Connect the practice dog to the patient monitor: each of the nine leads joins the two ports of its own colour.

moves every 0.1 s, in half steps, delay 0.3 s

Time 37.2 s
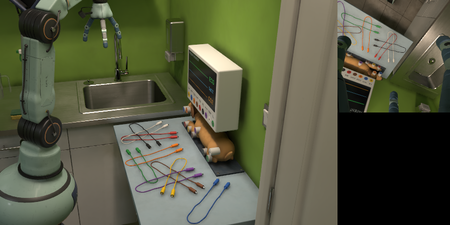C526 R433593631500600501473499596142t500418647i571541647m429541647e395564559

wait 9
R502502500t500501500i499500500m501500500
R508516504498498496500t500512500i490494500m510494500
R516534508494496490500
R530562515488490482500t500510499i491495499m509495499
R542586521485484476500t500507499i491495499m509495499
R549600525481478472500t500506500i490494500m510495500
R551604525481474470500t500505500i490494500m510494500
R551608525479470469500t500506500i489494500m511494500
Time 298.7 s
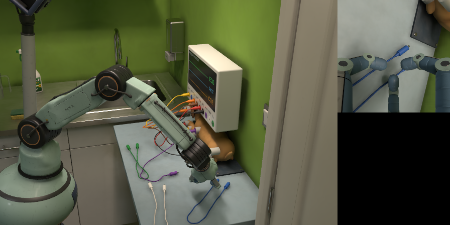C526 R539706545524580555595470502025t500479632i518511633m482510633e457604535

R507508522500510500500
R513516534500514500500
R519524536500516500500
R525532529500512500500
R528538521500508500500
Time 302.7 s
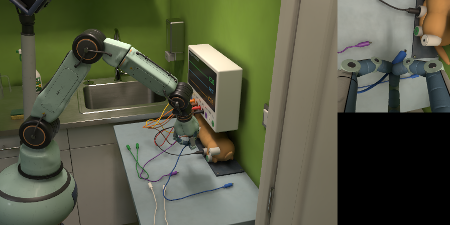C526 R520681572514595526597492477001t500490633i505502630m492505633e436580555

R434480588476506499500
R438492591476506495500
R438498595476504491500t500508495i493496496m511493492
R440502597480502488500
R450506599484502482500i493496495
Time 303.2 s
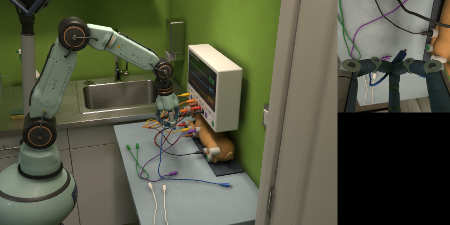C526 R501673594513599501595488472001t500490633i505502630m492506633e420572566

R460512601487502478500
R467518607489502474500
R473522607493502470500
R475524609499502466500
R477522610505502466500t500510493i491495493m512492489
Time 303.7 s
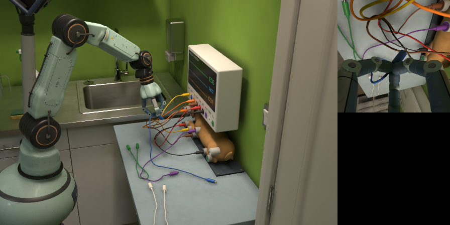C526 R487675621529594483591467474001t500490633i505502631m492506634e415572576

R486510604511502466500i490495492m513491488
R500492596517504464500t500511492i489494491m515490487
R524464585521510464500
R544446573523514467500
R553456563523512471500
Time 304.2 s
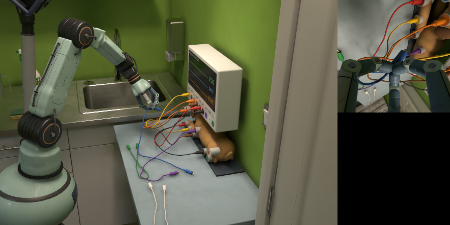C526 R482679651557581484575441470000t500490633i505502631m492506634e415578594

R549484551521512474500
R535536533514508480500
R520582516506504490500
R516596508502500496500
R522590507t500509494i492496495m511492491
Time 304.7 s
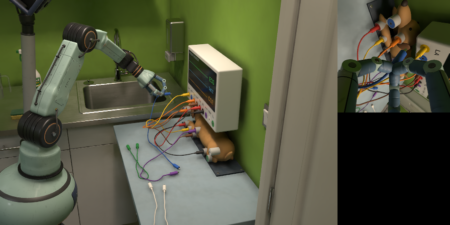C526 R494670669575565490553431450000t500490633i505502631m493506634e416585604

R532566507502500500500t500510493i491495493m512492489
R538544509t500509494i492496494m512492490
R534522507m511492491
R524512505
R510504502
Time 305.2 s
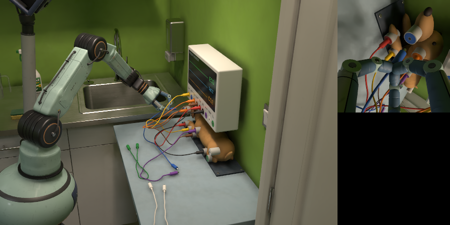C526 R500692672577563490550431448000t500490633i505502631m493506634e423597615

hold
R500500500
hold
hold
hold
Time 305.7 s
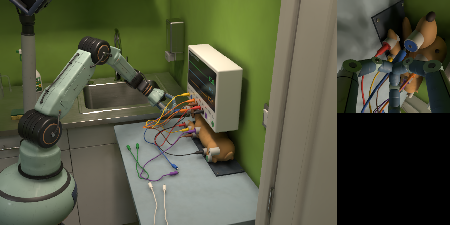C526 R505695673577563491550431448000t500490634i505502631m493506634e426601616

hold
hold
hold
R502498504500506498500
R504496508500514498500
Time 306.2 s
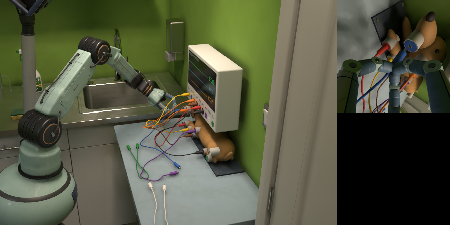C526 R505695673577563491550431448000t500490634i505502631m493506634e426601616

R506498510500516498500
R508498506500512498500
R510502500500506498500
R512502498
R514502500
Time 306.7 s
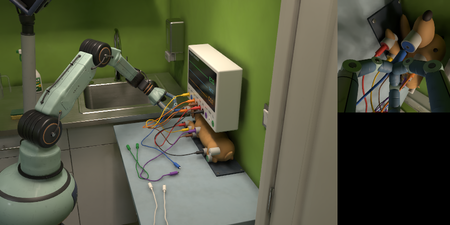C526 R506694674577562484545430444000t500490634i505502631m493506634e426604619

R514500502i491496494m512492490
R518500504t500510493i490495493m513491489
R524500507t500511492i489494492m514490488
R528500507i489494491m515490487
R532500507t500512491
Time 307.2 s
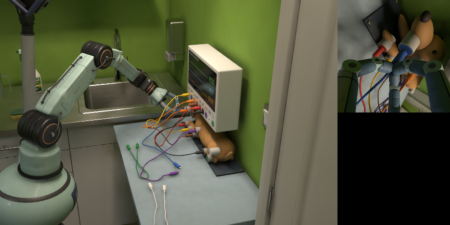C526 R508694674577562483543430443000t500490634i505502631m492506634e427607620

R536500505
R534504505
R526504503
R518504498
R510504496
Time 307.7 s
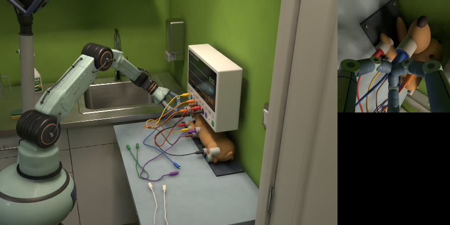C526 R510694675577562483544430443001t500489632i503501629m490505634e428609621

R502504494
R502504494500502500500
hold
hold
R504502496t500510493i492495493m514491487
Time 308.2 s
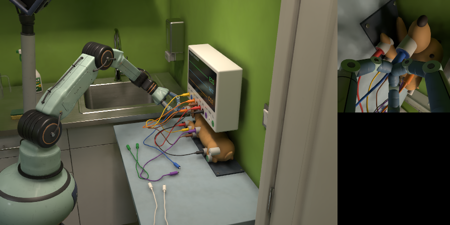C526 R510694675577562483543430443001t500490633i503502630m491505634e428608620

Rt500502497i501500498m505496493
R500502496t500493499i510506501m495502497
R498500496t500490500i514508503m491505499
R494498498t500489502m489506501
R488496498t500495501i508505503m494504501
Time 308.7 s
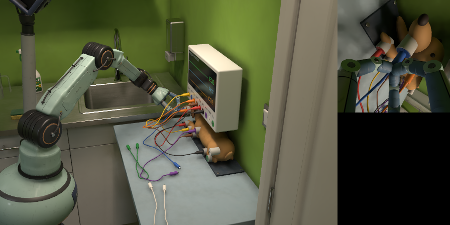C526 R510694675577562483543430443001t500489632i505502629m492506633e428608620

R480486494i503502501m498501500
R472474491
R464454491502500500500
R464432491504500498500
R474410491508500496500
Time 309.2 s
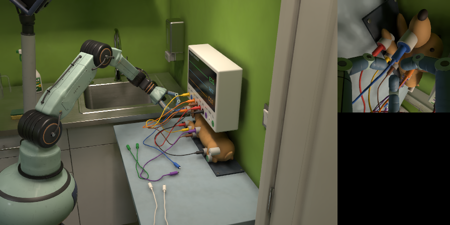C526 R506692673577562482543430443026t500479633i518510633m482511632e426605620

R486398492508498494500
R494404484498492498500
R499426474486486502500
R501454462472478507500
R501482454458472513500
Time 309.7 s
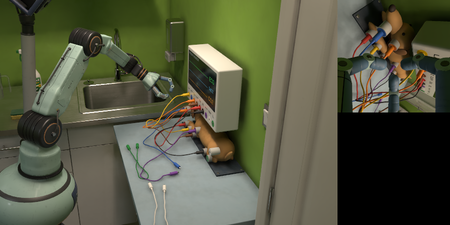C526 R499670671579560487542432440025t500479633i518510633m482510632e419591611

R501496450450468515500
R501504448450468515500
R501506448450468517500
R501506448450466519500
R501508448450466519500
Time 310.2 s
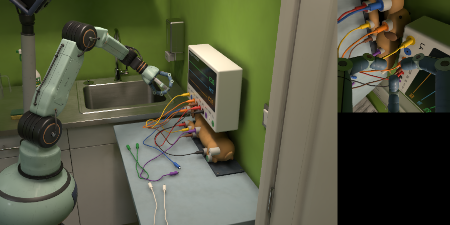C526 R500662659577563486560422479025t500479633i518510633m482510632e417582600

R501510448452466519500
R501514448452466521500
R501514448453466523500
R501514448453466523500
R499514446453464525500
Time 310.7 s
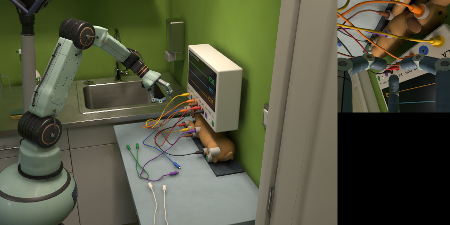C526 R500664645571567479569437535025t500479633i518510633m482510632e416578593

R499514448455464525500
R501514448457462525500
R501514446457462527500
R501514446457464527500
R501516444457462527500
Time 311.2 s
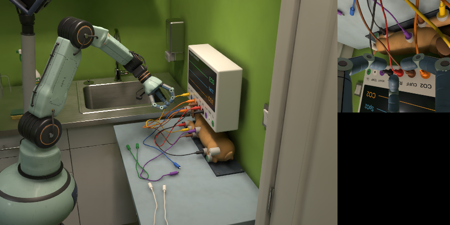C526 R500669630564572473559477577025t500479633i518510633m482510632e417576588

R501516446459462529500
R499516446461462531500
R501514444461460531500
R501514444463460531500
R499516444465460533500
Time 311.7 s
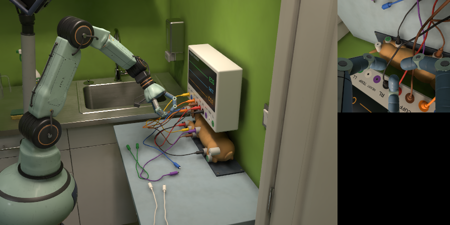C526 R500673615556575466527523594025t500479633i518510633m482510632e418575583

R501522446465462535500
R501532452469466533500
R503554464473472529500
R503576478477482527500
R502596490483492524500
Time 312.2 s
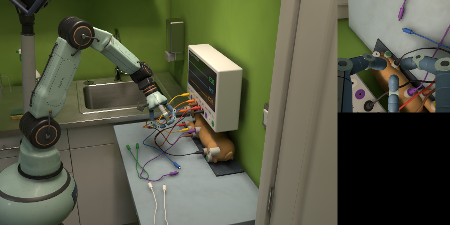C526 R500678599546579459481554582025t500479633i518510633m482510632e419574579

R502602498488498518500
R500582502490500512500
R498552500494500508500
R498524500
hold
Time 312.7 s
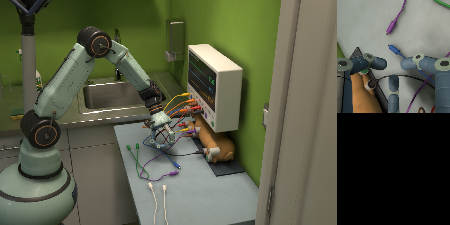C526 R500701595534580450459560569025t500479633i518510633m482510632e433585587

R500500500
hold
R502500498
R508502492500498500500
R516506486500496500500
R525516477500492500500
R531526471500490500500
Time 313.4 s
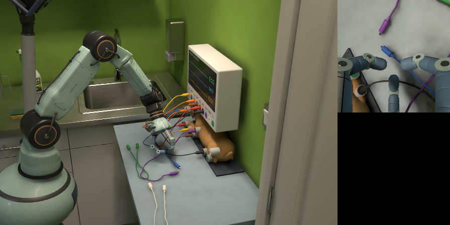C526 R500706595532580449458560568025t500479633i518510633m482510632e437589590

R525534475500492500500
R516538484
R508538492
R504530498t500506500i495497500m504498500
R500518500
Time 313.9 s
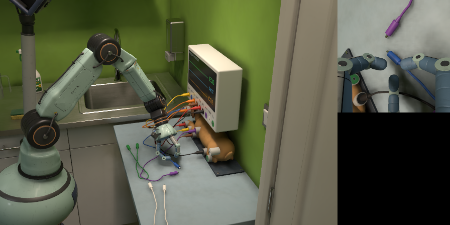C526 R507712589535580451453560565025t500479633i518510633m482510632e441592588

R498510500t500505500i495498500m504498501
Ri495498500m504499501
Rt500498500i495499500m505500501
Ri499502500m505499500
Rt500499500m505499500
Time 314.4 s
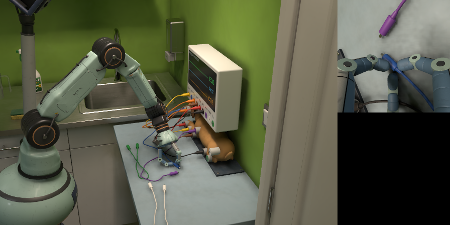C526 R508718588535580451453560565016t500485633i514506632m485506632e445596590

R502506500i501503500m503501500
R500506500t500503499i496500499m503501498
Rt500504498i494499498m504500497
hold
hold
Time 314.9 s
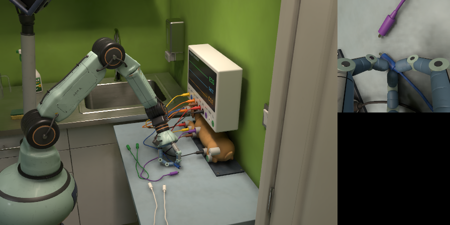C526 R508718588535580451453560565011t500483633i512505632m490504633e445596590

hold
Rt500502500
R500504500
R500502500
R502498500
R500490500
R500482500t500501500i495499498m504499498
R500470500t500501500i495498498
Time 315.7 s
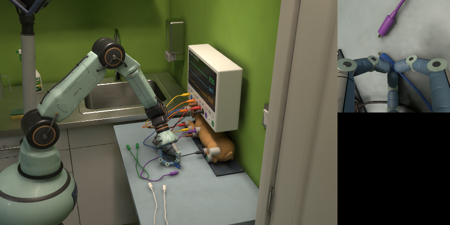C526 R508718588535580451453560565007t500486631i510504632m491504631e444596590

R500462500t500501500
R498468500m505498497
R500478500t500501500
R500488500m505498497
Rt500501500
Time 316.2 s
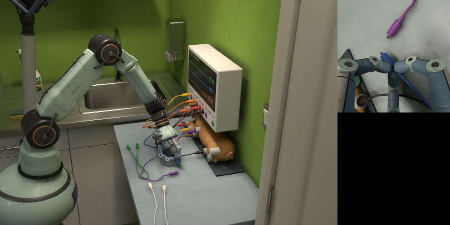C526 R508711588535580451453560565006t500488631i509504632m491504632e442592588

hold
Rt500501500
R500500500t500502499i494498496m507497496
R494490498t500505497i490495492m511495492
R486474498t500508495i486494489m514493489
R476448497i486494489
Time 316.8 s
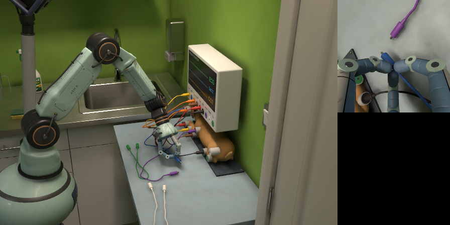C526 R508709588535580451453560565005t500488631i509504632m491504632e440590587

R472424499t500505498
R476404503m514494490
R482398512498498500500
R487406530498488498500i485494489
R491420548498476498500
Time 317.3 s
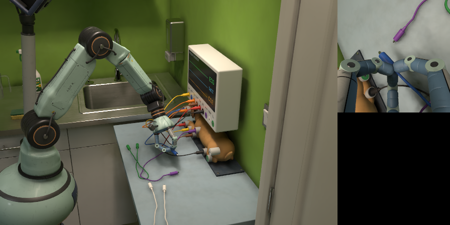C526 R503698588536580451453560565002t500492628i509502632m491503632e433583583

R496442570498460496500
R504460588498448494500
R506468600496440492500
R506470606496436492500
R506472604498436492500
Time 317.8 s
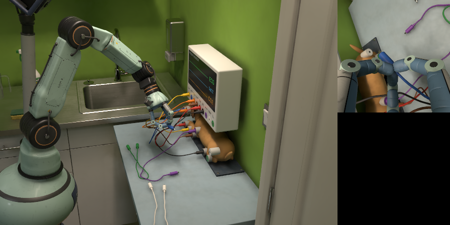C526 R500675598546578458444562554001t500492629i509502633m492502633e418573578

R506474604498434492500
R506480604498434492500
R508488600498438492500
R514502586498448494500
R522514567500460496500
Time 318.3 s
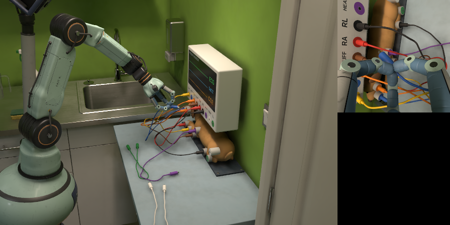C526 R502666628567573490428568513001t500492629i509502633m492502633e413571578

R535522543502476498500
R541526523502490498500
R538520513
R526512507
R512506502500500500500
